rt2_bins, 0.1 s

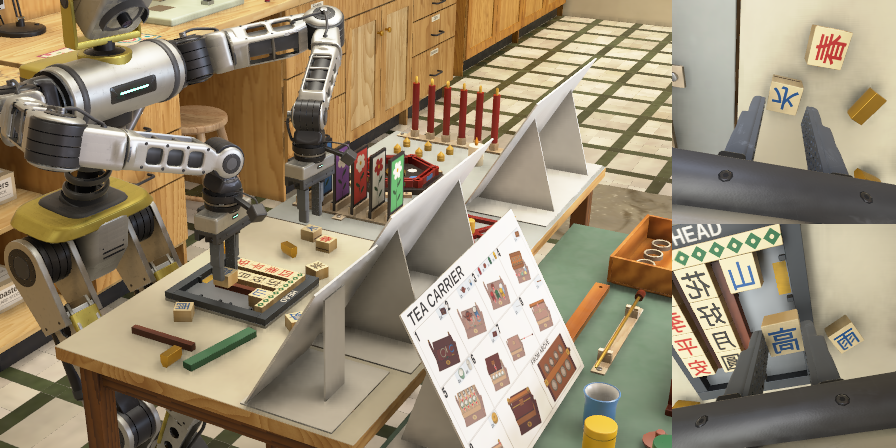R 412 -101 78, -1 -1 -100, 13 -99 0, 31. L 356 227 57, 0 0 -100, 3 -100 0, 35. Base. Camera 1509 -1317 879, -53 75 -40, 82 58 0

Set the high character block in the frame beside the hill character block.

0 131 135 125 128 128 127 201 128 128 128 128 128 128 174 128 128 128
